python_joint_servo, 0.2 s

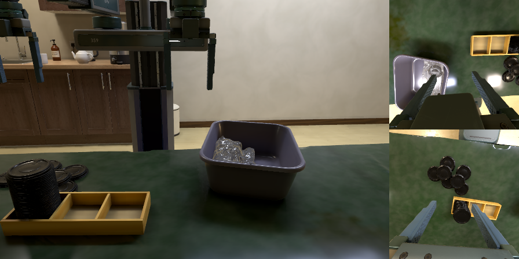R joints 7 126 111 0 -90 -7, 683 -251 327, 0 0 -100, 0 100 0, 80. L joints 0 149 192 0 -90 0, 794 170 326, 0 0 -100, 0 -100 0, 80. Torso joints 826. Camera 1358 133 426, -93 8 -35, 8 100 1
right.servo_j([0.127, 0.126, 0.111, -0.003, -1.569, -0.126])
right.gripper.move(0.080)
left.servo_j([0.000, 0.149, 0.192, 0.000, -1.570, 0.000])
left.gripper.move(0.080)
torso.move(0.826)

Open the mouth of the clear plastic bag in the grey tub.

right.servo_j([0.126, 0.126, 0.111, -0.003, -1.570, -0.125])
left.servo_j([0.001, 0.150, 0.193, 0.000, -1.571, 0.000])
